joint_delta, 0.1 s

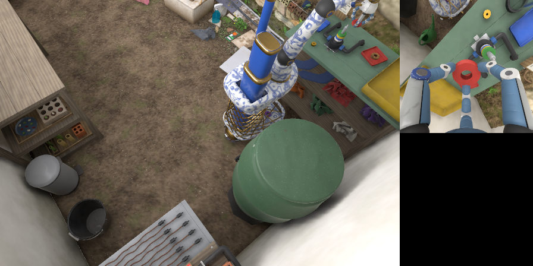R joints 13 12 1 73 -1 95 -36, 475 -87 1093, -1 -1 -100, 91 42 -1, 46, tips 0 -31 146, 27 16 146, -27 15 146. Torso joints 400. Base. Camera -966 -625 2206, 22 34 -91, 85 -53 1

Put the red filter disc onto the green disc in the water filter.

R466557514459496482547485t499520492i473485486m527482486 B500500500
